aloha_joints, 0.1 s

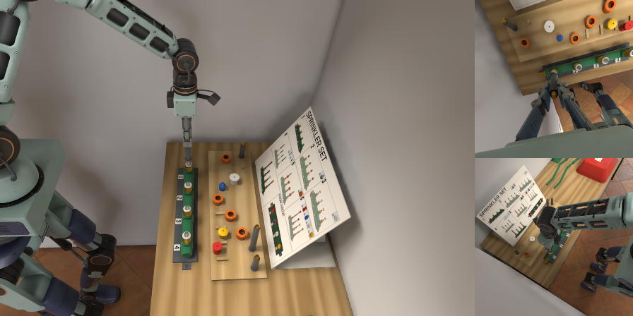R joints -49 28 -29 106 18 51 10, 456 201 193, 0 0 -100, 1 -100 0, 16. Torso joints 412. Base. Camera 507 -563 912, 10 69 -72, 100 -6 8
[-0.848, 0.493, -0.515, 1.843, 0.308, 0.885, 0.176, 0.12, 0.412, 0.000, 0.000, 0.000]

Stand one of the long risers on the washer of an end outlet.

[-0.845, 0.503, -0.510, 1.843, 0.312, 0.880, 0.174, 0.00, 0.412, 0.000, 0.000, 0.000]
